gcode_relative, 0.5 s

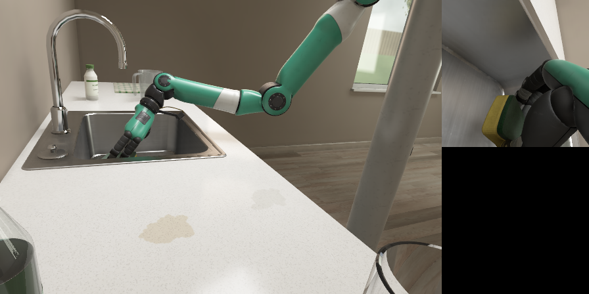R 647 421 857, 49 20 -85, -37 93 0, 48, tips 21 21 154, 30 90 155, 6 89 154. Camera 62 1044 1216, 35 -87 -35, -91 -40 9

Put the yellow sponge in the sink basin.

G91 G1 X2.4 Y2.9 Z-72.8 A0.0 B0.0 C0.0 S33.6
